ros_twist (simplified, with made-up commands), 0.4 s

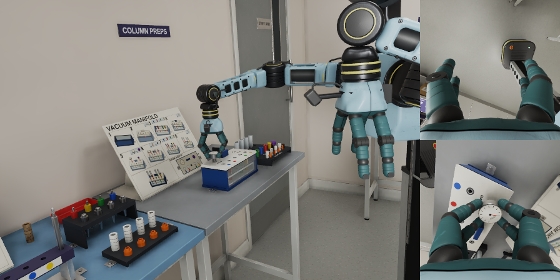R 580 -184 122, 0 0 -100, 99 -14 0, 24, tips 19 -20 131, 19 21 132, -19 20 131, -19 -19 132. L 291 418 265, 0 0 -100, 0 -100 0, 112, tips 19 66 131, 19 -66 131, -19 -66 131, -19 66 131. Base. Camera 510 972 451, 7 -97 -23, -99 -5 -9

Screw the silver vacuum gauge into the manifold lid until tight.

right_twist: {linear: {x: 0.000, y: 0.000, z: 0.000}, angular: {x: 0.00, y: 0.00, z: 0.00}}
right_gripper: {position: 0.007}
right_thumb: {thumb_x: 0.000, thumb_y: 0.007, thumb_z: -0.008}
right_index: {index_x: 0.000, index_y: -0.024, index_z: -0.015}
right_middle: {middle_x: 0.000, middle_y: -0.022, middle_z: -0.012}
right_ring: {ring_x: 0.000, ring_y: 0.022, ring_z: -0.014}
left_twist: {linear: {x: 0.000, y: 0.000, z: 0.000}, angular: {x: 0.00, y: 0.00, z: 0.00}}
left_gripper: {position: 0.112}
left_thumb: {thumb_x: 0.000, thumb_y: 0.000, thumb_z: 0.000}
left_index: {index_x: 0.000, index_y: 0.000, index_z: 0.000}
left_middle: {middle_x: 0.000, middle_y: 0.000, middle_z: 0.000}
left_ring: {ring_x: 0.000, ring_y: 0.000, ring_z: 0.000}
cmd_vel: {linear: {x: 0.000, y: 0.000}, angular: {z: 0.000}}
